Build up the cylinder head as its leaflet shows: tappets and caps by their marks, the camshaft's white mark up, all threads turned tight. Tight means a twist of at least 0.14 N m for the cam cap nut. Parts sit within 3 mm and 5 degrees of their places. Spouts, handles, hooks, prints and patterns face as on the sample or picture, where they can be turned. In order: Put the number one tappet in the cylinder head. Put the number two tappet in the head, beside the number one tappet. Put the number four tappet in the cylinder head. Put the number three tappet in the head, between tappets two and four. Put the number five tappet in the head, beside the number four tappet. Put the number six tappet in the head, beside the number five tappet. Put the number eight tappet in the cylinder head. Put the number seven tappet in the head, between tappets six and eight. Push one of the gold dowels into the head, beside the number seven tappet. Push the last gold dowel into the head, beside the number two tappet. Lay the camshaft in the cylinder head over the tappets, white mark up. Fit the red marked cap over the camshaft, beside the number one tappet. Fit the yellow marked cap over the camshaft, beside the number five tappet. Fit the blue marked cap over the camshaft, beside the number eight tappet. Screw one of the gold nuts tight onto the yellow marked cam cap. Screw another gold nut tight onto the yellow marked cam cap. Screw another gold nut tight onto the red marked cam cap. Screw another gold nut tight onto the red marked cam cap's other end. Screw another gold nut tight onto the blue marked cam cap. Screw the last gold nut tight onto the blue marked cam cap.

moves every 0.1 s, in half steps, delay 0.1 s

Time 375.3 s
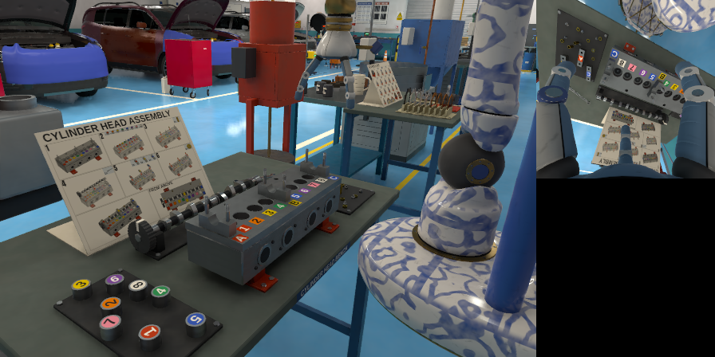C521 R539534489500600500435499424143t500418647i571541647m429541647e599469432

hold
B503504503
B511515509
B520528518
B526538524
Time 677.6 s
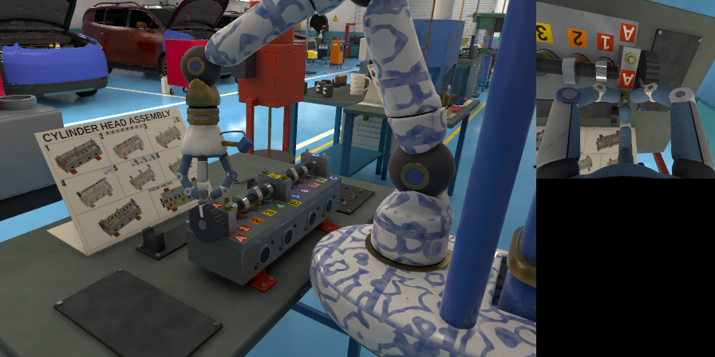C521 R471576426502599484422492438018t500483632i514508632m485508633e542475432

R500500502500386516500
R500500500498388516500e504504522
R500500500498388516500
R500500502498388516500
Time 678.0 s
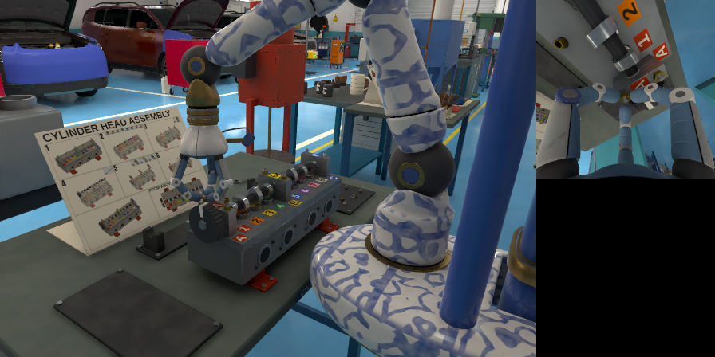C521 R471576426502599485494485401018t500483632i514508632m485508633e542475435

R500498500498388516500
R502500500498388516500
R502500500498388516500
R500500500498388516500
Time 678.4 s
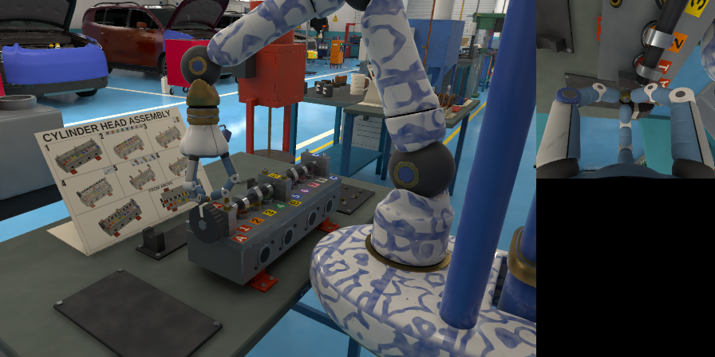C521 R471576426502599484570488430018t500483632i514508632m485508633e543476439

R498502500499408512500e501512542
R500504500499444508500e499514544
R500504500498474504500t500505500i496498500m505498500e502512534
hold
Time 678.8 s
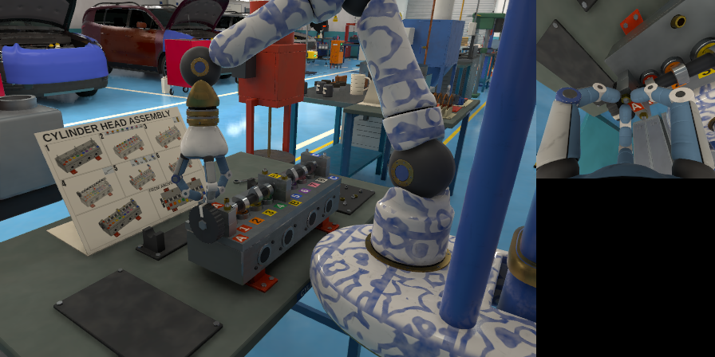C521 R471576426502599485599496486018t500483632i514508632m485508633e543478447

R500502500t500505500i496498500m505497500e499506512
Rt500499500i499499499m501499499
Rt500502498i495497497m505497496
Rt500506495i492495493m509495492
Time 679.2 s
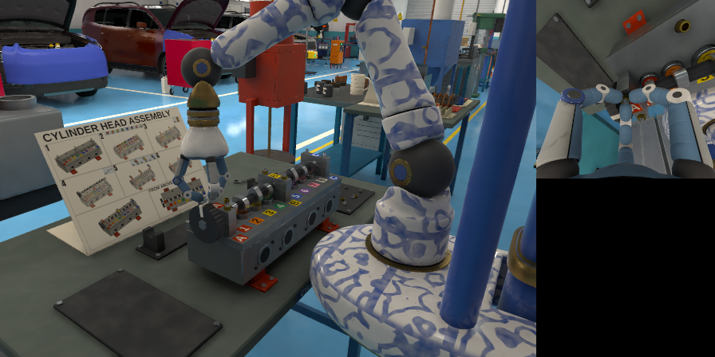C521 R471576426502599484599497490012t500486633i512507633m488507634e543480450

Rt500508495i490494492m511494491
R498500500500526496500m510494493
R500500500501568490500i491495494
R500500500502600486500
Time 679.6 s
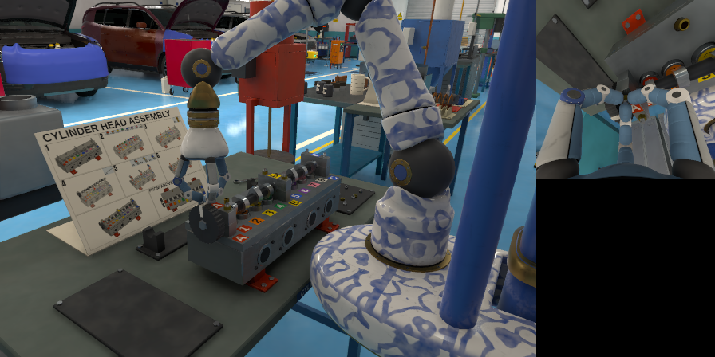C521 R471576426502599484598495483009t500488631i511506631m490506631e543480449

R500500500504612485500t500506496
R500500500504612483500m508494494
R500500500502612484500
R500500500502612484500
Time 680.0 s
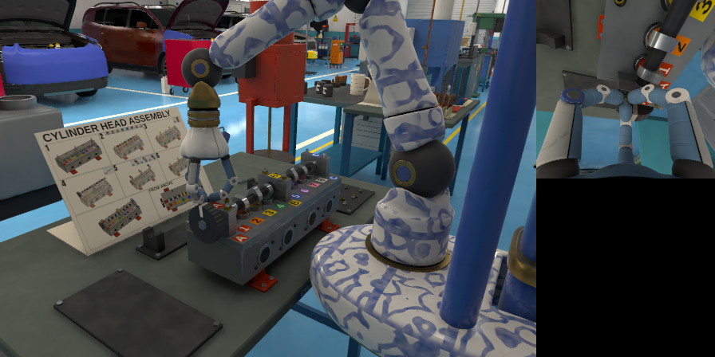C521 R471576426502599484558486420009t500488631i511506632m490506631e543477442

R500498500502612484500
R500498500502612484500
R500500500502612484500
R500500500502612484500
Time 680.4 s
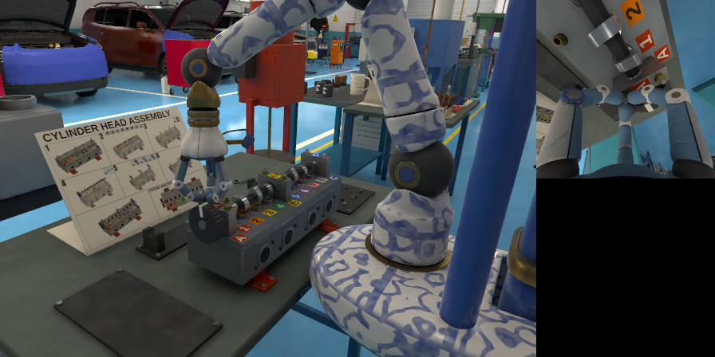C521 R471576426501599484478485404008t500488632i510506632m490505631e543476437

R502500500502612482500m509496495
R502500500502612482500
R502500500502612484500
R502500500502612484500
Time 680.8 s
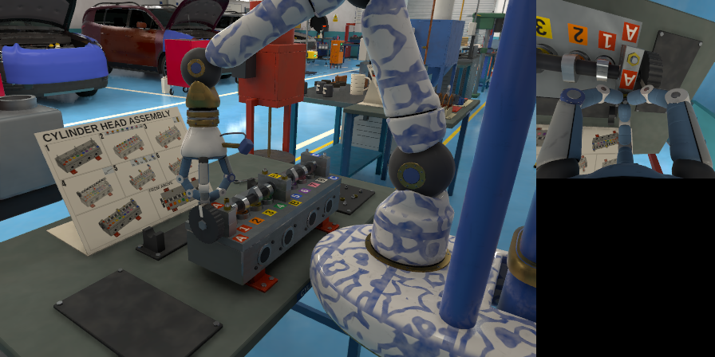C521 R471576426502599484413494451009t500487632i510506631m489505631e542475433

R502500500502612484500
R502500498502612484500
R502500498502612484500
R502500498500612484500
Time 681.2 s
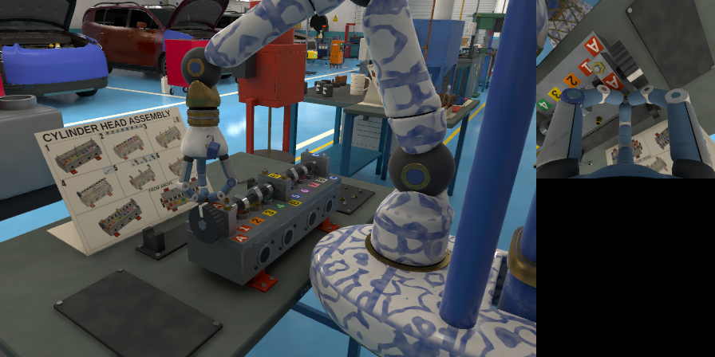C521 R471576427502599485405506530008t500488631i510506631m489505632e542474430

R502502498500612484500
R502502498502612482500
R502500498502612482500
R502500498502612484500
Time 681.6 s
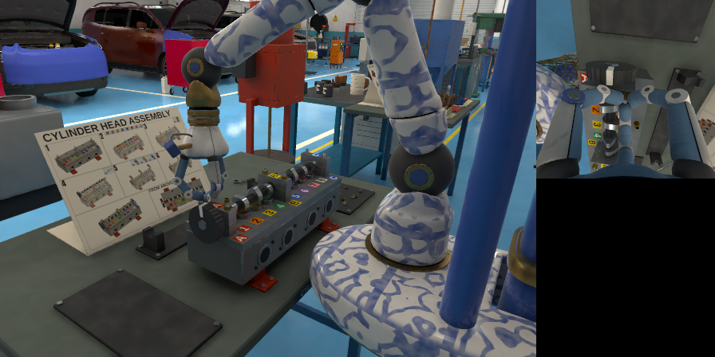C521 R471576427502599484459515590008t500488631i510507631m489506632e541474428

R502502498502612484500t500506495i493493494m510496493
R502502498502612484500
R502502498502612484500
R502500498502612484500
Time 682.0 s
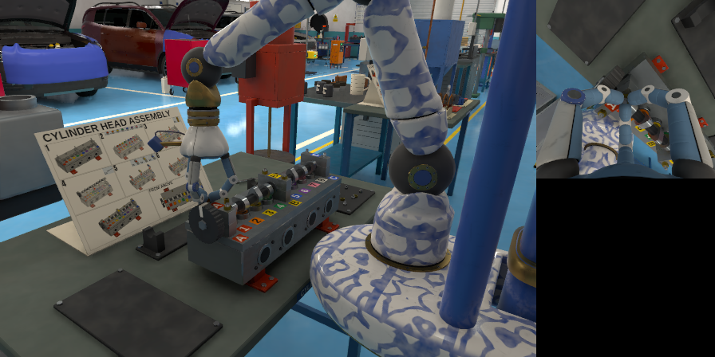C521 R471576427502599484540514591008t500488631i510507631m489506632e541474426

R502500498500612482500
R500500496500592486500t500503498i496497497m505498497
R500498496501556492500t500501500i499500500m499500500
R500498498500500500500t500499500i500501500
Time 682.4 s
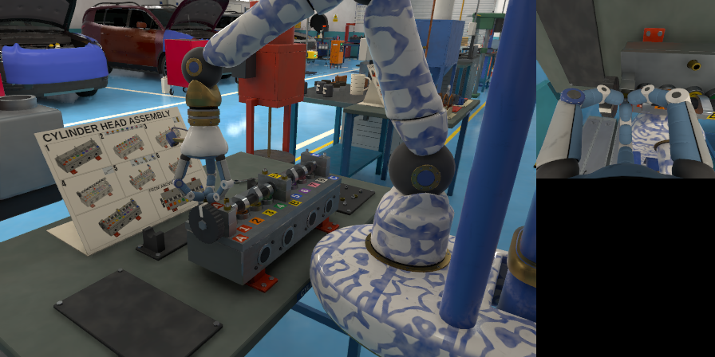C521 R471576427502599484593504536008t500488631i510506631m490506632e541474424

R500496498499440508500t500498500i501501499m497501500
R500496500500402514500t500496500i502501499
R500498500498388516500m497502500
R500500500498386516500
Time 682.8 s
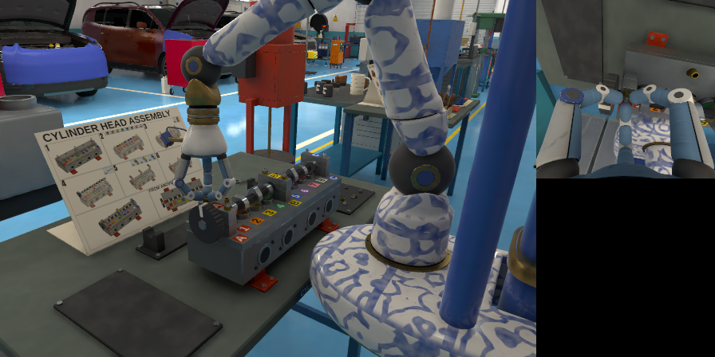C521 R471576426502599484577509563012t500486631i512508631m488507632e541474424

R500500500498388516500t500499501i501500501
R502500500498388516500t500499501i502500501m499501500
R500500500498388516500t500499501
R500500500498388516500
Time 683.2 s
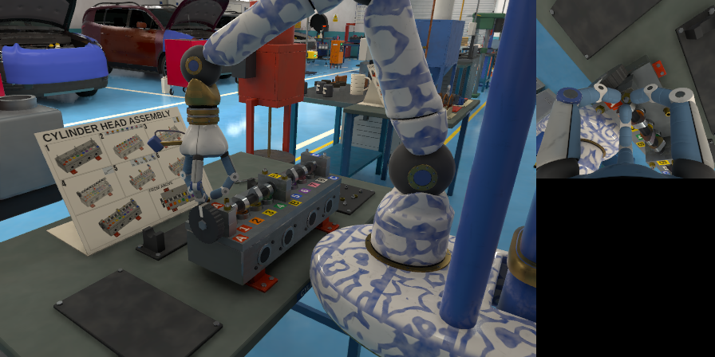C521 R471576426502599484505515599016t500484632i513508632m486508632e541474426

R500500500498388516500
R500500500498388516500t500499500
R500500502498388516500
R500500502498386516500
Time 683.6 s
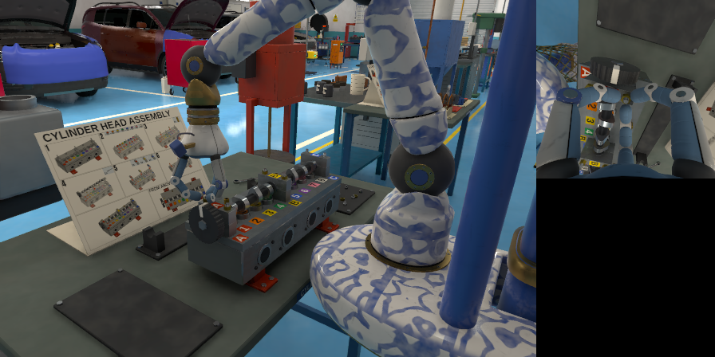C521 R471576426502599485429512570018t500483632i515508632m486508632e542474428

R500500500498388516500m499500501
R500500500498388516500
R500500500498388516500
R500500500498388514500e502502520
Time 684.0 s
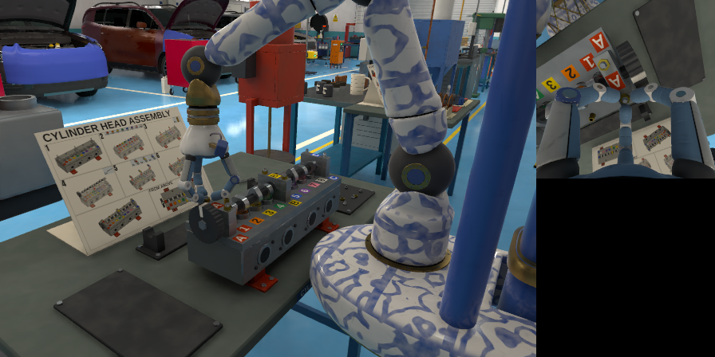C521 R471576426502599485400501494018t500483632i515508632m485508633e542474430

R500500500498388516500
R500500500498388516500
R502500500498388516500
R500500500498388516500
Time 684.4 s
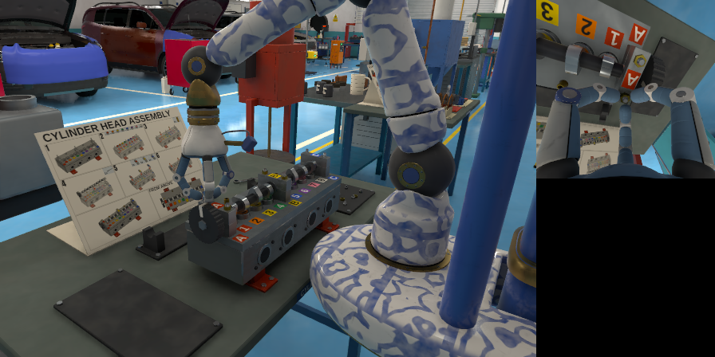C521 R471576426502599484437489423019t500483632i515508632m485508633e542475434

R500500500498388516500
R500500500500388516500
R500500500500388516500
R500500502498388516500
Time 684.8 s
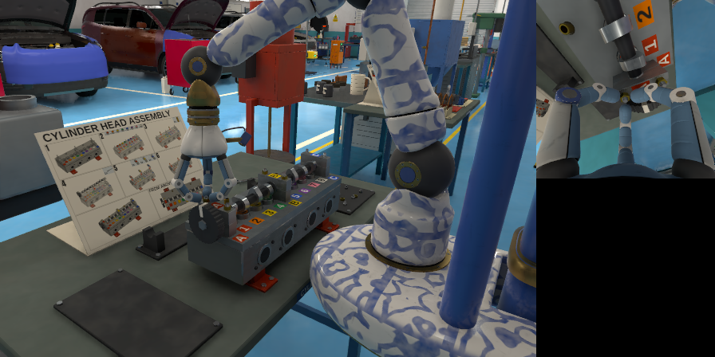C521 R471576426502599485515484402019t500483632i515508632m485508633e543476438

R500500502498388516500e502508532
R500500500498388516500
R500500500498388516500
R500500500497408512500
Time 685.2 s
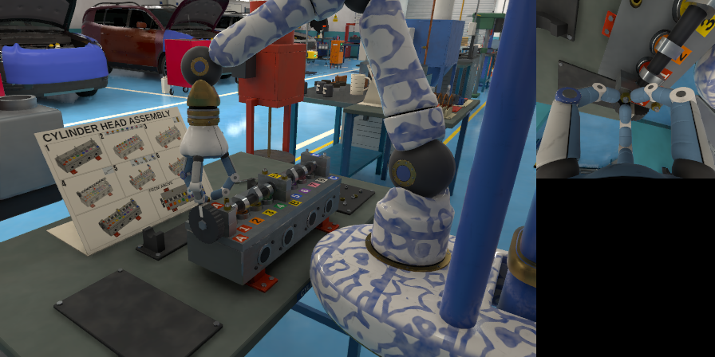C521 R471576426502599485583490446019t500483632i515508632m485508633e543477444

R500502500499444508500e500516534
R500504500500476504500t500505501i496498501m505498500
R500504500500492502500e498510522
Rt500505500i496498500m505497499e498508518
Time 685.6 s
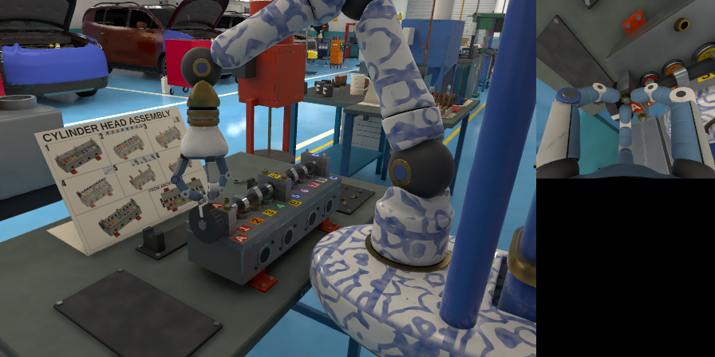C521 R471576426502599485599497489017t500484633i514508632m486508633e543480450

Rt500500499i499500500
R500502500t500503498i496498497m504497497
Rt500506496i492495494m508495494
Rt500508495i489494492m511494492
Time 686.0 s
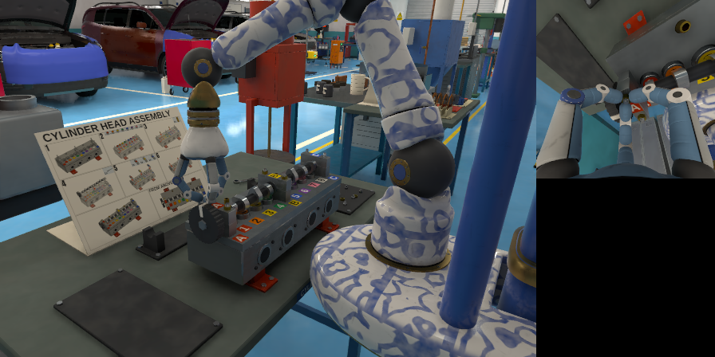C521 R471576426501599485599497490011t500487633i512507633m489506633e543481452

R500500500500526496500t500505497i492496495m508496495
R500500500501568490500t500504497
R500500500502600486500t500505497i491495494m508495495
R500502500502612484500t500506496i490495493m508494494
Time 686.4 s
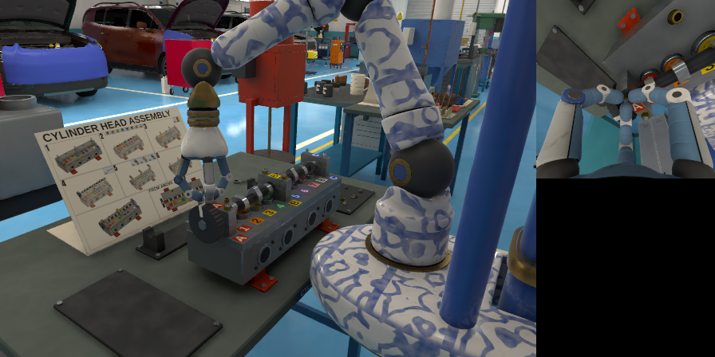C521 R471576426502599484595493469010t500488632i512506633m490507632e543480450

R500502500502614484500t500507495i488494491m509494493
R502500500502614484500
R502500500504612483500m509495494
R502500500502612484500
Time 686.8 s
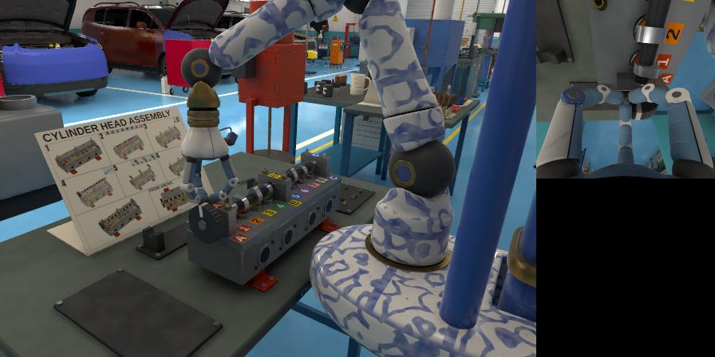C521 R471576426501599484540485409009t500488632i512506633m490506631e543477442

R502500500502612484500
R502500500502612484500
R502500500502612484500
R502498500500612484500
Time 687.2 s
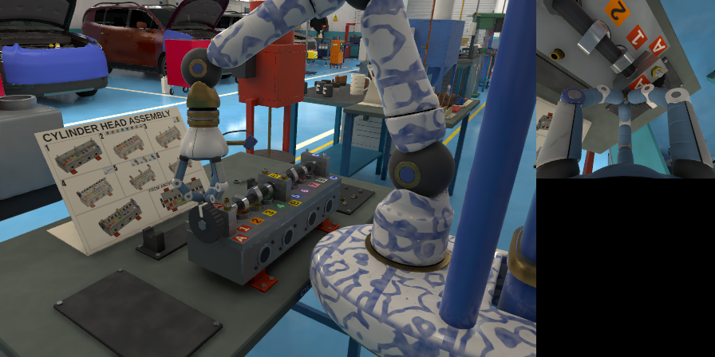C521 R471576426501599485459487410009t500488633i511506632m489505631e542475437

R502498498500612482500
R502500498502612482500
R504500498502614482500i489496492m509497495
R504498498502614482500
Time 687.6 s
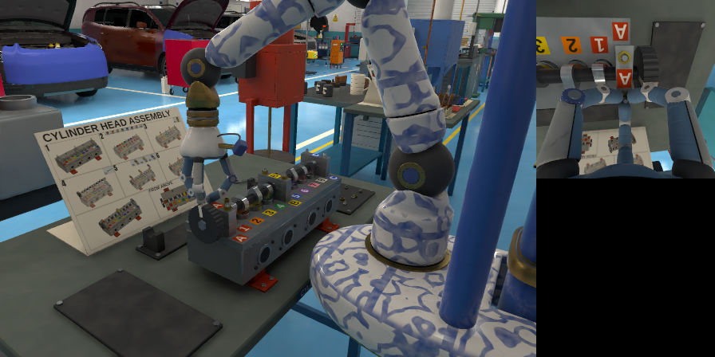C521 R471577427502599485405497469009t500487633i512505632m490505631e542475433

R504498496500612482500
R502498496500612484500
R502498496498614484500
R502496496498614484500t500508493m508497496
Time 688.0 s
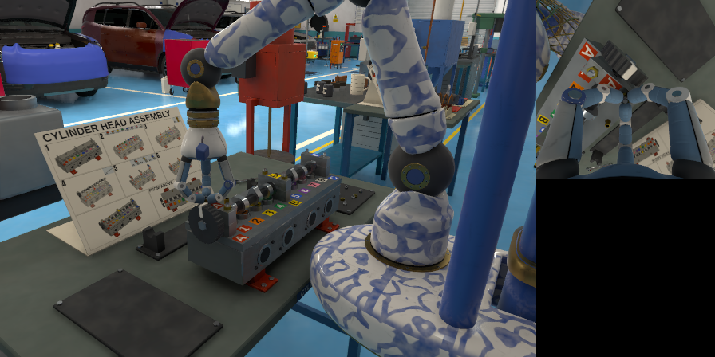C521 R471577427502599486413509549009t500487634i512505632m490505631e542475430

R500500498500612482500m510497494
R500500498502612482500i491493493
R500500498502612484500
R500500498502614484500
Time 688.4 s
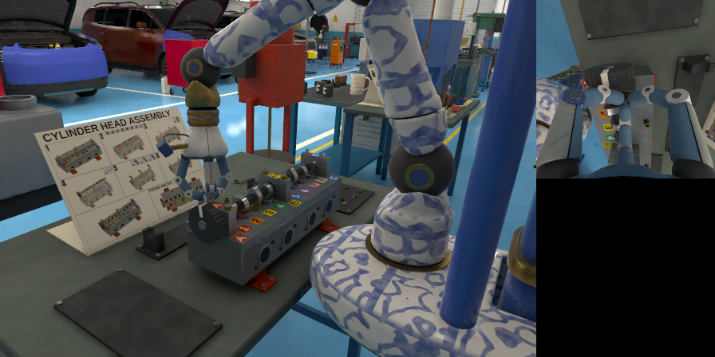C521 R471576427502599484478516596008t500489632i510507631m489505632e541474428

R502500498502612484500
R502500498502612484500
R502500498502612484500
R502500498502612484500
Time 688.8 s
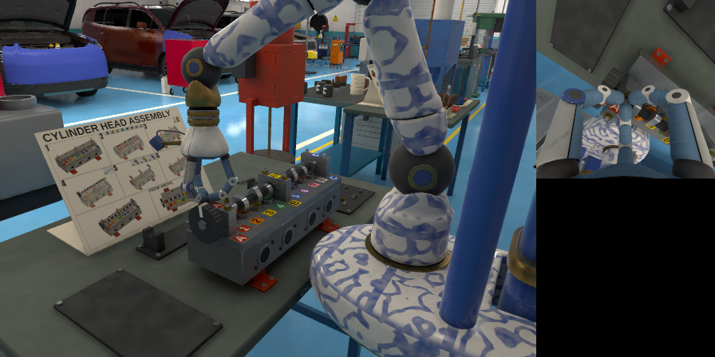C521 R471576427502599484558512580008t500489631i510507631m489506632e541474426

R502500498500592486500t500503498i495496497m505498497
R502498498501556490500t500500501i499500500m500499500
R502496498500502498500t500499500i501501500m499500500
R502496498499444508500t500498500m498501500
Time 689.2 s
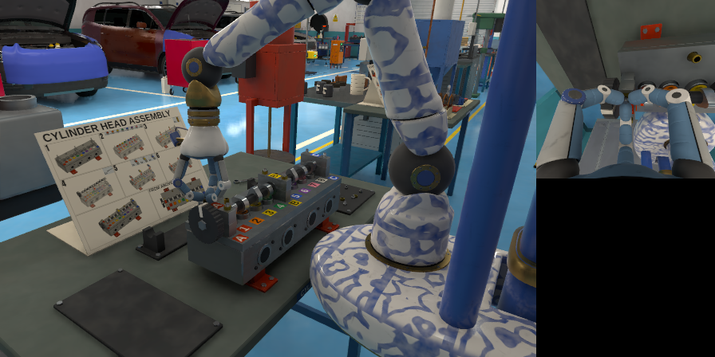C521 R471576427502599484596503529008t500489632i510507632m490506632e541474424

R500496500500408514500t500497499i502501499m497502500
R500498500498396516500t500497500i502501499m496502500
R500500500498394516500t500497500m497502500
R500500502498396516500
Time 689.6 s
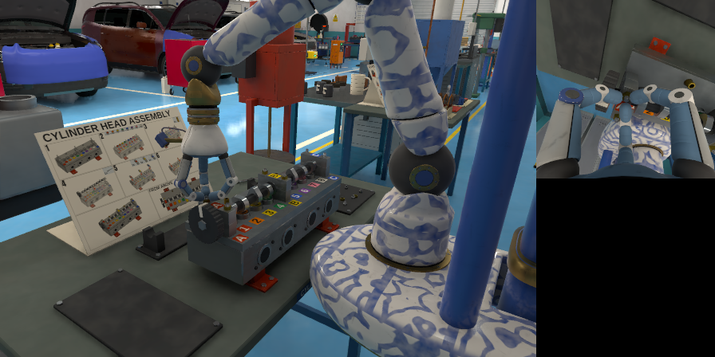C521 R471576426502599484565511575014t500486631i513509632m487507632e541474425

R500500500498396514500t500498501i501500501
R500500500498396514500
R500500500498396516500
R500500500498396516500
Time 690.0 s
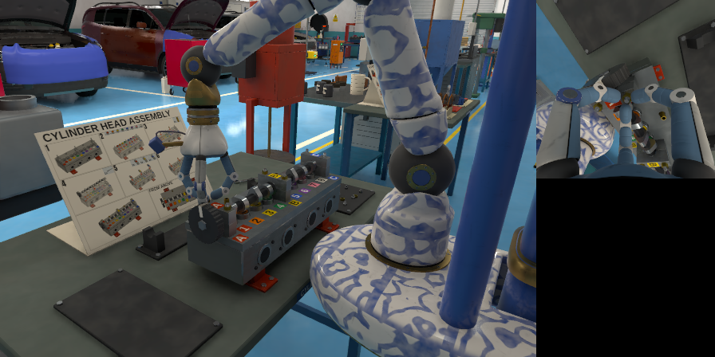C521 R471576426502599484493516598018t500483632i514509632m485508632e541474427

R500500500498396516500i501500500
R500500500498396514500
R500500502500394514500
R500500502500394516500
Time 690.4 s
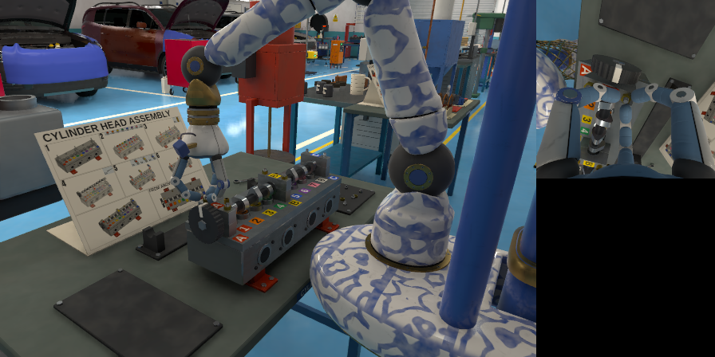C521 R471576426502599484425512566019t500483632i515509632m485508632e542474429

R500500500498394516500e504502518
R500498500498396514500
R500498500498396514500
R500500500498394514500
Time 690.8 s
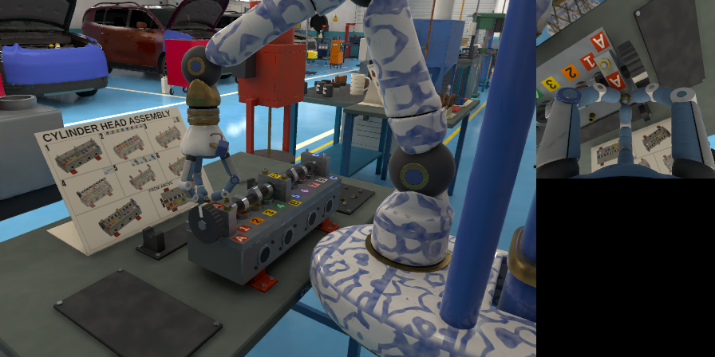C521 R471576426502599484400501494019t500483632i515509632m485508632e542475432

R500500500498394514500
R500500500498396516500
R500500500498396516500
R502500500500396514500
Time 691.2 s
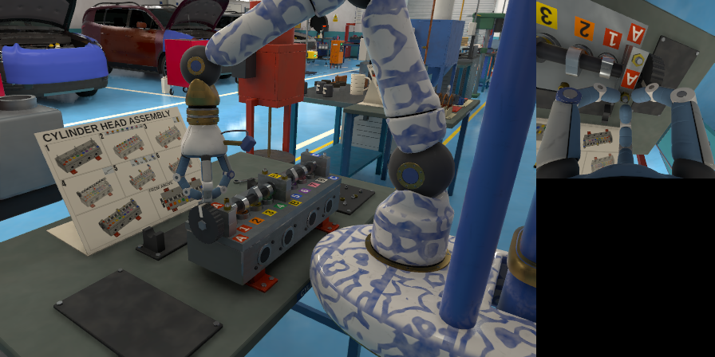C521 R471576426502599484433490427019t500483632i515509632m485508633e543475435

R500500502500396514500
R500500500498396514500
R500500500497414512500
R500502500499448508500
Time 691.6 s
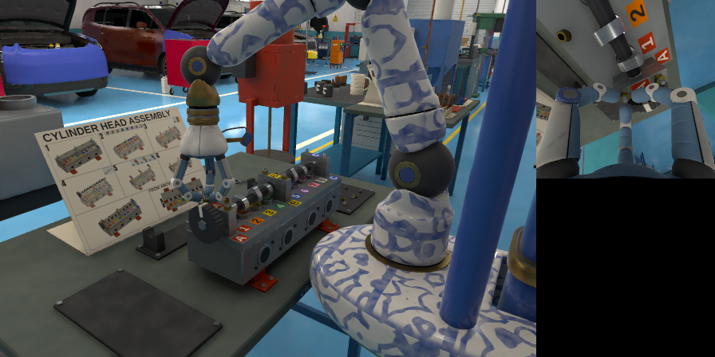C521 R471576426502599485504485401019t500483632i515509632m485508632e543476438

R500504500500476504500t500505500i496497500m504498500
R500504500
Rt500505500i496497500m504497500
Rt500499500i496497500m504497500
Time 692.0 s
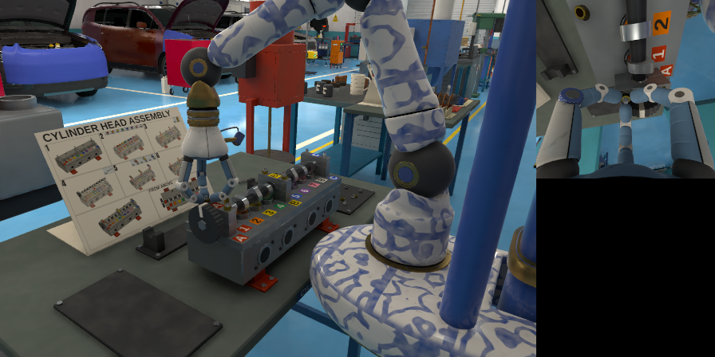C521 R471576426502599485529485406013t500486633i513507633m488507633e543476440

Rt500501499i498499499m502499499
Rt500503497i495497496m504498496
R500502500i496498496
R500502500500508498500
